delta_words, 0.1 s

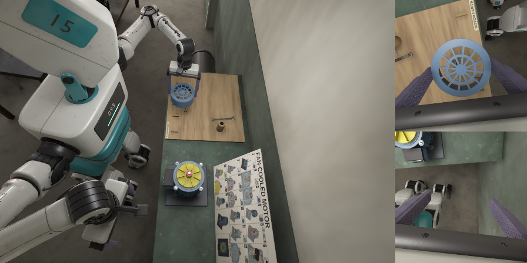R -156 661 60, 0 100 0, -22 0 -97, 128. L 4 845 667, -2 99 -14, -100 0 9, 122. Base. Camera 1019, 8 88 46, 100 -9 0

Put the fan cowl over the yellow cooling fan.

R right 0 tipaway 0 L right 3 up 16 near 53 cw 5 close 8 B500500500
